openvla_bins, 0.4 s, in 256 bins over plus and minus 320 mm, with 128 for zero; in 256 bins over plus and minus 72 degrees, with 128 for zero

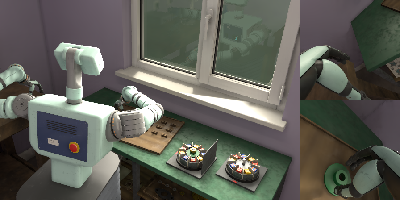R -186 80 1869, -1 87 49, -62 -39 68, 44, tips 13 11 105, 20 68 106, 6 68 105. L -634 -26 1697, -1 87 48, -34 45 -82, 81, tips 13 10 103, 18 -89 104, 3 -90 105. Base. Camera 1782, 1 -87 -49

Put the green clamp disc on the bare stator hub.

128 132 130 128 127 128 103 128 131 128 128 126 128 128 126 128 128 128 128 128 128 128 255 128 128 128 128 128 128 128 128 128 128 128 128
